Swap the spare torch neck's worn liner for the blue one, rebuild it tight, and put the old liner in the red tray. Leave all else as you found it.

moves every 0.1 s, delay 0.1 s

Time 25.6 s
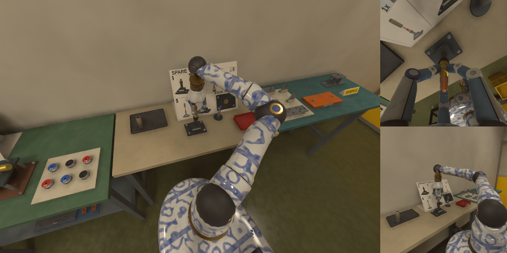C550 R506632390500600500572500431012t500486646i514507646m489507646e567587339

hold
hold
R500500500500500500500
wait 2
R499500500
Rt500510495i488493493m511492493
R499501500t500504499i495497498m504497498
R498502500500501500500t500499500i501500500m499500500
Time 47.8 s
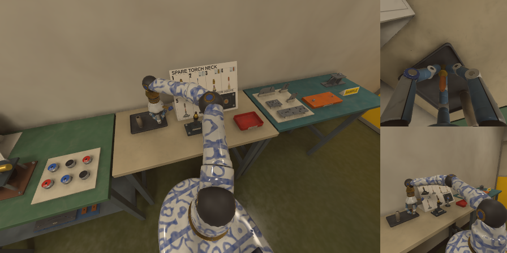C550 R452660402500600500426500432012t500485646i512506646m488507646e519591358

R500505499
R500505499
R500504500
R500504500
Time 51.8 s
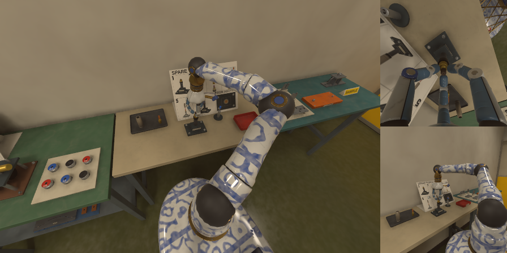C550 R506633390501600500427500432021t500481646i516510646m484509646e564573334

Rt500502500i499499500m502499500
R499500500t500504500i497497500m504497500
Rt500504500i496497500
Rt500504500i496498500m504497500
Rt500504500i496498500m504498500
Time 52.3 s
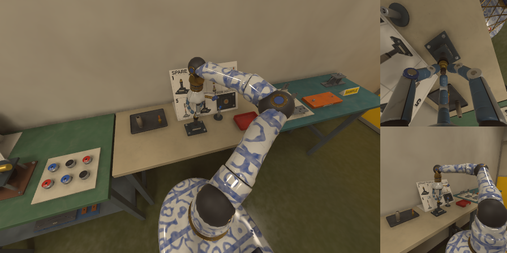C550 R506633390500600500427500432014t500484646i513507646m487507647e564573334

Rt500504500i496498500m505498500
Rt500499500i496498500m505498500
Rt500501499i499499499m501499499
R500498500t500505497i494496496m506496496
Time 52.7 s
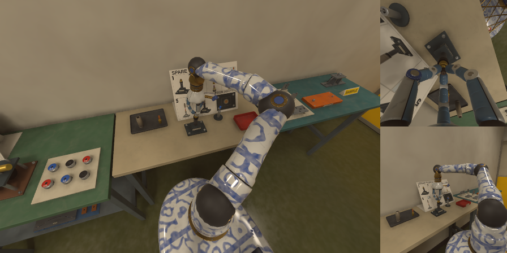C550 R506633390500600500427500432009t500485647i511506647m491505647e564573334

R500496500t500510495i490494493m510494493
R500494500t500512495i487492492m513492492
R500490500e499499500
R500481500e497496499
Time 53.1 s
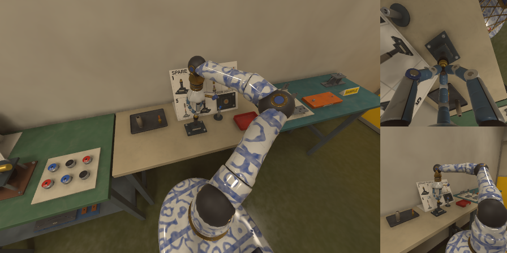C550 R506631390500600500427500432006t500488646i510506646m492505646e564572333

R500472500t500510495e494491498
R500461500e491486497
R503457501500500499500e489483495
R517469502502503494500e494484491
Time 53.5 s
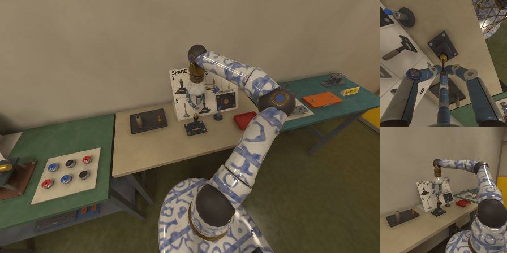C550 R506617390500600500427501432006t500488646i510506646m492505646e560567331

R534487503505507489500e502486485
R546506504508509485500e510490482
R552520505510510483500e513493481
R554527506510510483500e514495481
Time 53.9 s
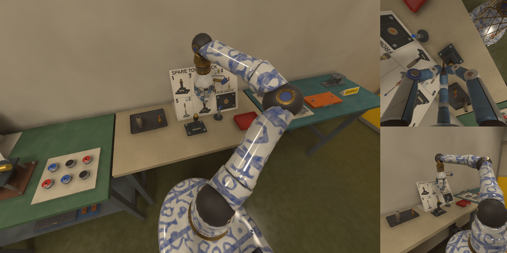C550 R522614392518598508422520441006t500488646i510506646m492505646e564562324

R555528505511510483500e512497483
R555527505512510484500e511498484
R555527505513510484500e510499487
R554528505514509484500e510501491
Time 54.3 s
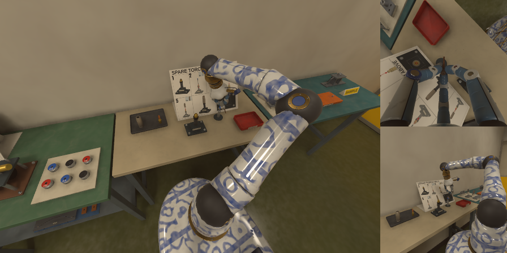C550 R547625395543588519422547459006t500488646i510506646m492505646e569561318

R553528505514508484500e509504494
R553527505514507485500e509508497
R548526504513506486500e509511500
R538521503511505489500e508511503
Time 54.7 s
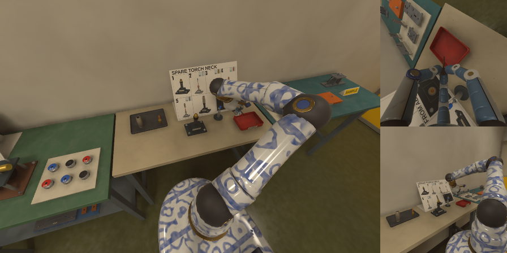C550 R571637398564571529431570481006t500488646i510506646m492505646e573565316

R526514502509503492500
R513508501
hold
hold
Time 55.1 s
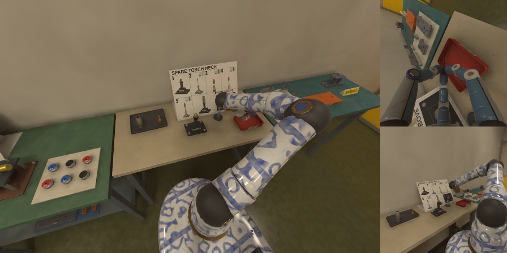C550 R581642399572561533438578491006t500488646i510506646m492505646e575567317

hold
R498511502
R497522503
R498526502e503517513
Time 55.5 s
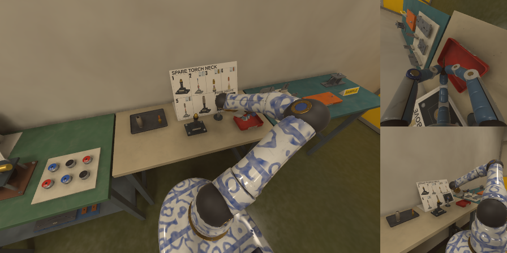C550 R581645399572561533438578491006t500488646i510506646m492505646e575570320

R499523500i489491493m511491493e504516510
R499514499500500500500e502510506
R499505500
hold
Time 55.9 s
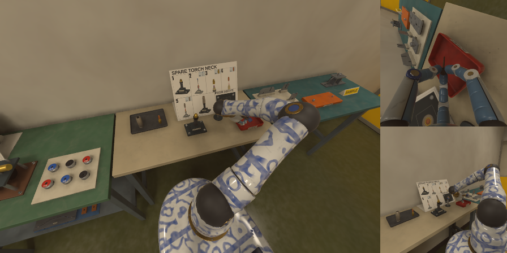C550 R580653400572561533438578491006t500488646i510505646m492505646e576574322

hold
Rt500505498i494496497m506496497
Rt500501500i499500500m501500500
Rt500499500i501500500m499500500
R500497500t500499499i501501499m499500499
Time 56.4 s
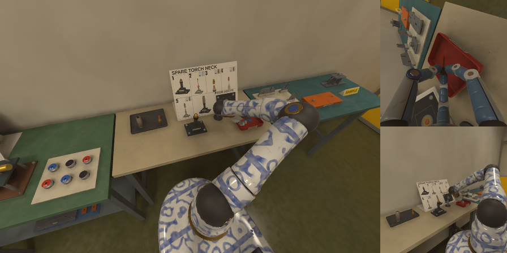C550 R580653400572561533438578491009t500486647i511506647m491506647e576574322

R499486500500500501500t500498499i502501499m498501499
R496475501499500503500t500497500i502501500m498501500
R487473506496501509500t500492500i507504500m491505500e496488493
R478478510493501516500t500494500e498495498
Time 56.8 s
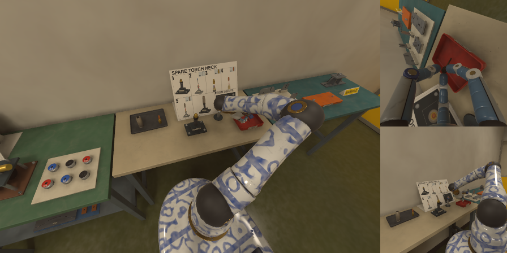C550 R576644401566569530431571488020t500480646i515509646m486508646e575569320

R473484512491500519500i505503500e499501503
R471488513491500520500i502502501e498506508
R471491513491500520500i501501501e498510511
R471491513491500520500e497512514
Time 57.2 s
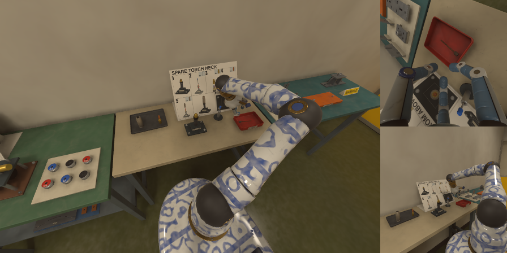C550 R564640406545587520415549481027t500478646i519511647m481511646e574571323

R472491513491500520500e495513517
R471492513491500520500e494515519
R472492512492500520500e492516520
R474493511492500519500e490516520
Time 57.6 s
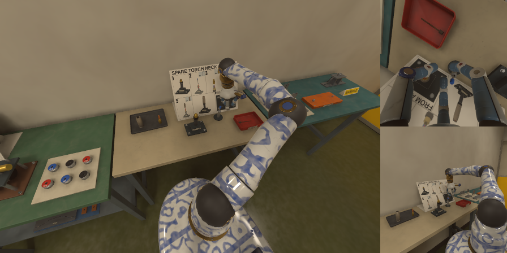C550 R551636411517598507405518476028t500478646i519511647m481511646e571577331

R480495509494500514500
R486497506496500509500
R493498503498500505500
hold
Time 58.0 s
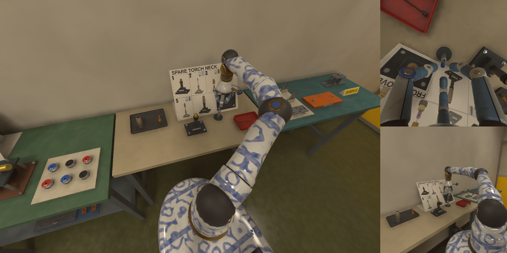C550 R544634413501600500403501475028t500478646i519511647m481511646e567581336

hold
hold
R499509502i498499499
R499519504t500503499i494496497m505498498
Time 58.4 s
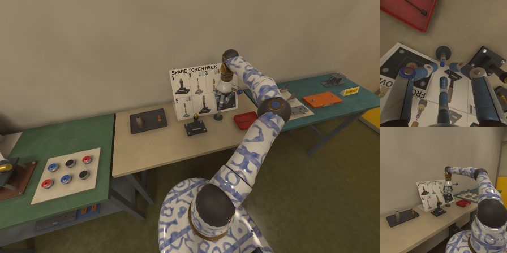C550 R544636414501600500403501475027t500478646i519511647m481511646e567582337

R499522503t500501501i498499500m501500501
R499519501t500501500i498499500m502499500
R500511500t500505498i494497497m506496497
Rt500501500i499500500m501499500
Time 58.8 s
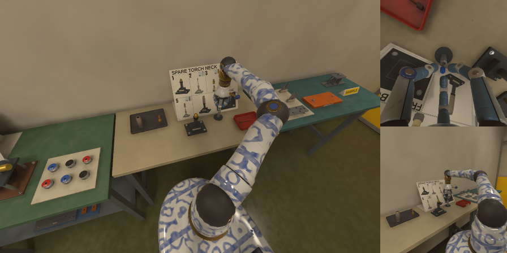C550 R543644415501600500403501475020t500481646i514508645m485509645e568585337

Rt500504499i496497498m505497498
Rt500498501i504502502m497502502
Rt500500501i501501502m499501502
R500500500t500502501i500500502m501500502
R501500500i498499501m503498501
Rt500505500i496498500m504497500
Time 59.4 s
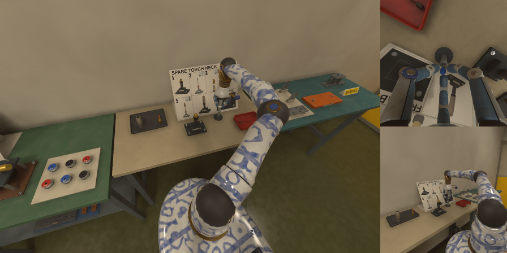C550 R544644415501600500403501475017t500483646i514508647m486508647e568585337

Rt500505500i496497500m505497500
Rt500505500i496497500m505497500
Rt500503500i498499500m503498500
Rt500503498i495497497m506497496
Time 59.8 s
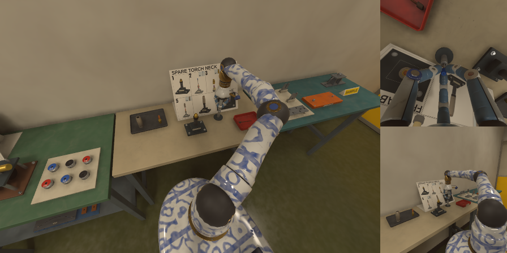C550 R544644415501600500403501475009t500488647i511506647m489506648e568585337

Rt500507495i489494493m511494492
R500499500t500511494i486492491m514492491
R500497500t500510495
R500493500m513493492
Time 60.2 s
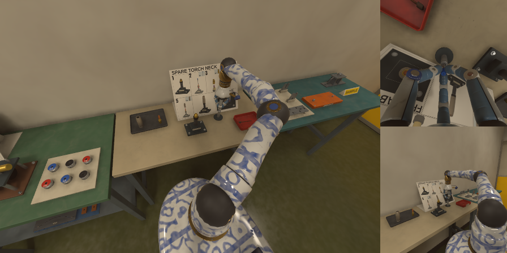C550 R544643415501600500403501475006t500488646i510506646m491505646e568585337

R500489500e499499501
R500482500
R499476500
R497466499
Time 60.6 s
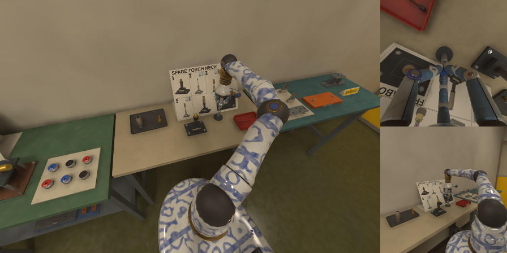C550 R544637414501600500403501475006t500488646i510506646m491505646e566582337

R494460496
R481463488e493483495
R467470479e496483492
R460474474e496481490
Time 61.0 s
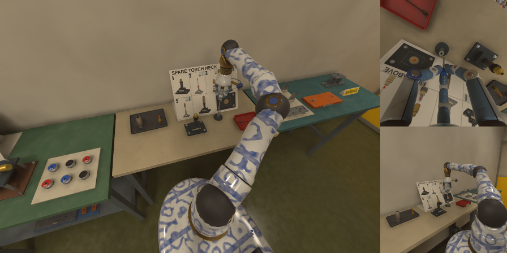C550 R538622411501600501403501475006t500488646i510506646m491505646e563574335

R458476472e494481490
R457478472499500501500e492482492
R456479472e490483493
R458482473e490485495
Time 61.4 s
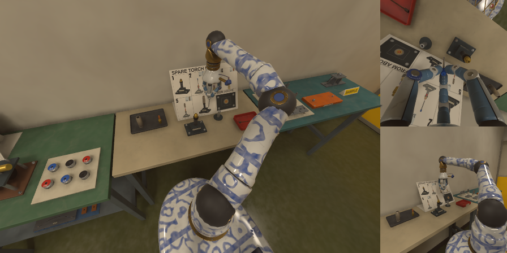C550 R519611399501600501403502475006t500488646i510506646m491505646e560566331

R463489476
R477503485
R490514494
R498512499
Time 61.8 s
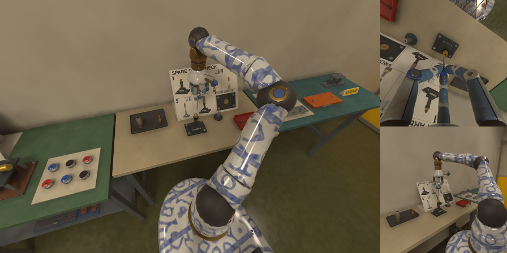C550 R507610390502600500403502475006t500488646i510506646m491505646e558563330

hold
hold
R500500500
hold
R500502500
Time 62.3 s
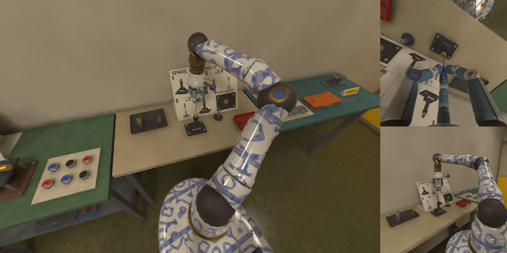C550 R506612390501600500403501475006t500488646i510506646m491505646e558563330

R500503500
R500504500
R500504500
R501504500
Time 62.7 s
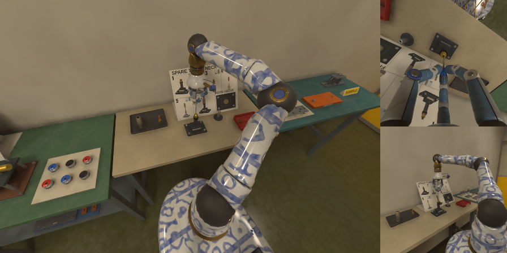C550 R506614390501600500403501475006t500488646i510506646m491505646e559564330

R501504500
R500505500
R500505500
R500504500
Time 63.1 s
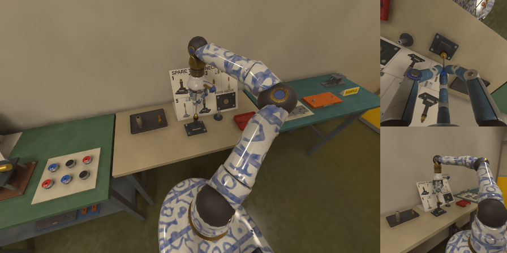C550 R506616390501600500403501475006t500488646i510506646m491505646e559565330

R500504500
Ri488492492m512492493
R500501500
hold
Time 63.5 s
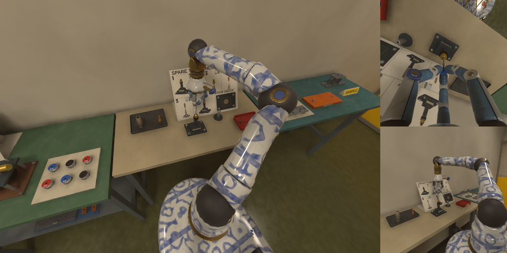C550 R506617390501600500403501475006t500488646i510506646m490505646e560565330

hold
R499512500
R499525500e507511504
R499532500e508514505
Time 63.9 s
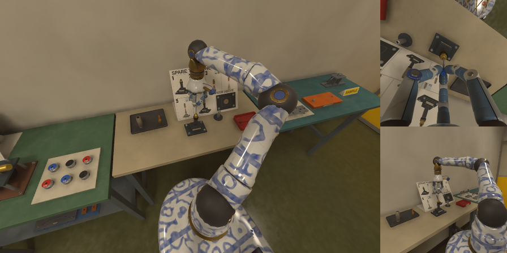C550 R506621390501600500403501475006t500488646i510505646m490505646e561567331

R499532499e507512504
R499524499e505509503
R499515500
hold
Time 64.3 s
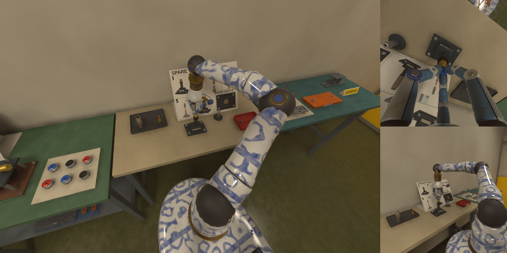C550 R506633390501600500403501475006t500488646i510505646m490504646e563571333

R499502499
Ri489493493m512494493
hold
R500500500
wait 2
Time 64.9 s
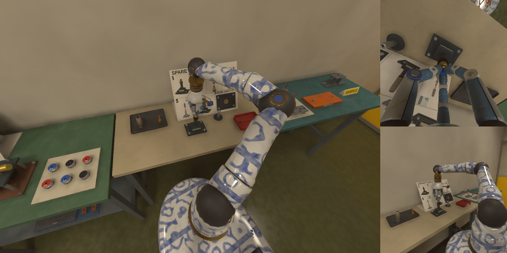C550 R506633390501600500403501475006t500488646i510505646m491505646e563571333

hold
R500500500
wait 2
Rt500511494i489492493m512494493
hold
Rt500505498i495496497m506497497
R499501500t500499500i499500500m500499500
R498502499t500499500i501500500m499500500
Rt500498500i501501500m499501500
R499492500t500499500i502501500m498502500
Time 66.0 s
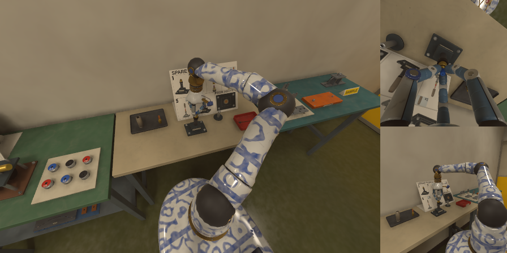C550 R506634390501600500403501475010t500485647i511506646m489505647e563571333

R499479500t500498500i503502500m497502500
R486479503500492500500t500492500i507504500m492505500
R466490508500480500500t500493500i506504500
R450504512500472500500t500496500i505503501e468514530
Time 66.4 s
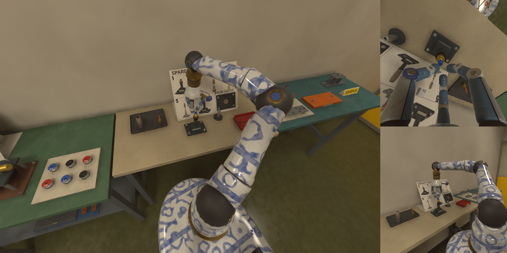C550 R499627392501600500408500462023t500479647i516509646m483509646e557569336

R444515512500468500500m498502500e463520534
R442521512500466500500e459522532
R441523512500466500500i501501500e455522528
R442523512501467500500e453522524
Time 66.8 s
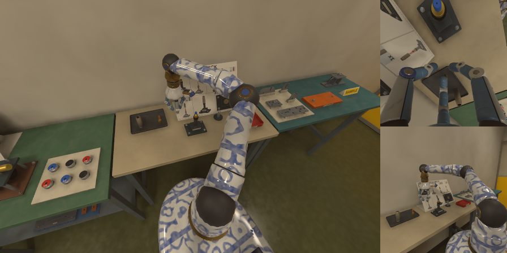C550 R474634397501600499438500422027t500478647i519510647m481511646e538579350

R445521512501468500500e453521518
R454518510501473501500e459518513
R466514507501480501500e469514508
R481508504501488500500
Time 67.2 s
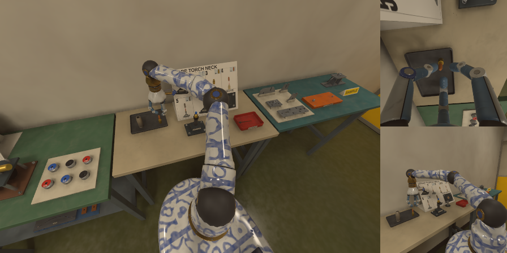C550 R454642401501600499474499404028t500478647i519511647m481511646e520587356

hold
R499500500
R500500500501500501500
hold
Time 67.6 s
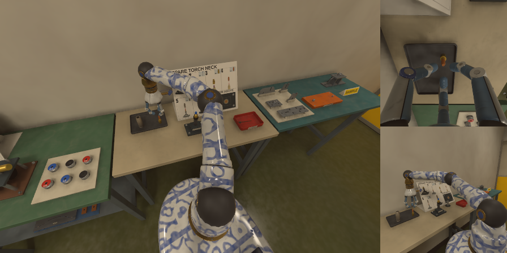C550 R452643401501600500478500403028t500478647i519511647m481511646e518587357

hold
R501506500
R501516500
R501526501
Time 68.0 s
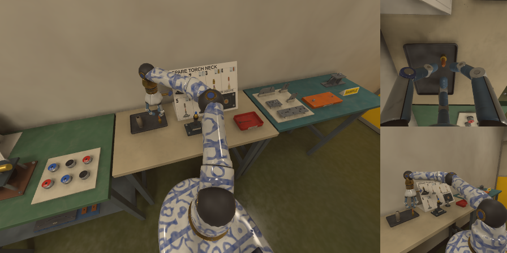C550 R452646402500600500478500403028t500478647i519511647m481511646e519589357

R501532501
R500531500e504516504
R500525499e503515504
R500515500
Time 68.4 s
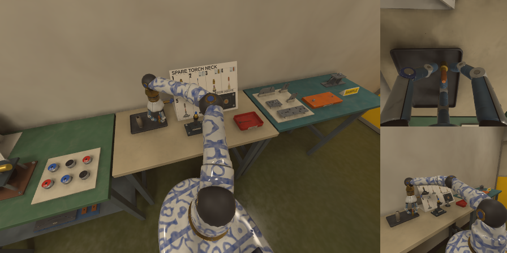C550 R452659402501600500478500403028t500478647i519511647m481511646e520595359

R500506500
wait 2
Rt500501500i499500500
Rt500505500i496497500m504498500
R501500500t500505500
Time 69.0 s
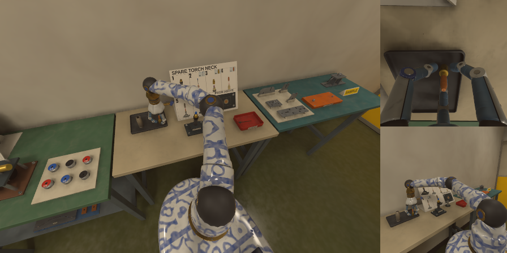C550 R452661402500600500477500403027t500479647i519511647m481511646e520596359

Rt500505500i495497500m504498500
Rt500505500i495498500m504498500
Rt500505500i495498500m504498500
R500499500t500500499i499500500m504497500
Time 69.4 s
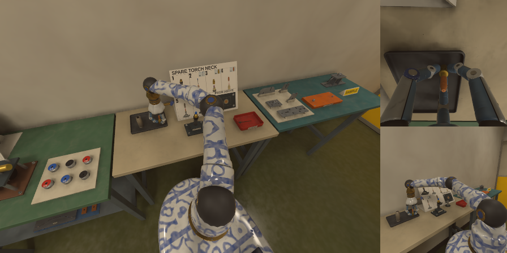C550 R452661402500600500477500403016t500485647i514508647m486508647e521596359

R500498500t500503498i496497498m503498498
R500495499t500508496i490494494m508495495
R501485499t500510496i488493493m510495494
R504475499i489494494
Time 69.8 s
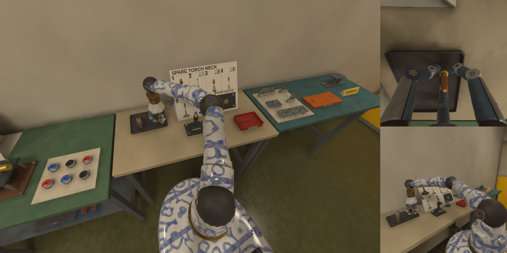C550 R452659402500600500478500403013t500486646i513507647m487507646e521594358

R517468497500498500500
R532465493500497500500m509494495e529482492
R543465491499497500500t500509496i488493494m511493494e538483489
R549467490499496500500t500510495i487492492m512492493e543483485
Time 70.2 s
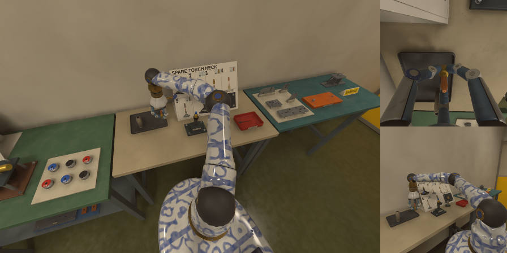C550 R462645399500600501481501402013t500486646i513507647m487508646e532586355

R550469489499495500500t500511495i486491492m514492492e543483482
R551470489499496500500e540485480
R551469489499496500500e538486478
R551470489499495499500m513492492e535488477
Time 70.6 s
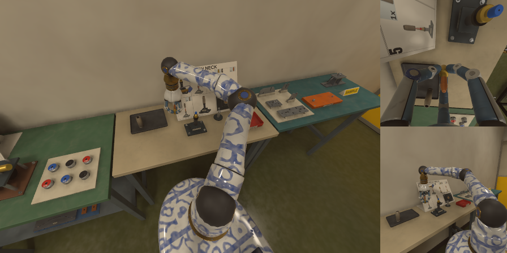C550 R484632395500600501487501401012t500486646i512507646m488508646e551579345

R548472489499495499500e531490477
R545478490499496500500e526487475
R531495493e518488479
R514511497499499499500e509496491
